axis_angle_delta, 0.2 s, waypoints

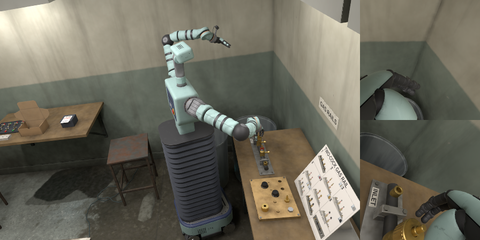R 423 -221 86, 0 0 -100, 79 61 0, 50, tips 12 8 104, 18 71 105, 4 70 105. L 426 237 598, 65 -54 -53, -41 -84 36, 81, tips 13 10 103, 18 -89 104, 3 -89 105. Base. Camera -292 -1665 1287, 12 84 -53, 96 -24 -16

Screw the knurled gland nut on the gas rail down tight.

right position: 0.0 0.0 -0.9; rotation: -0.58 -0.37 -0.72 0.1; thumb: 0.0 0.0 0.0; index: 0.0 0.0 0.0; middle: 0.0 0.0 0.0
left position: 0.0 0.0 0.0
base: 0.0 0.0 0.0
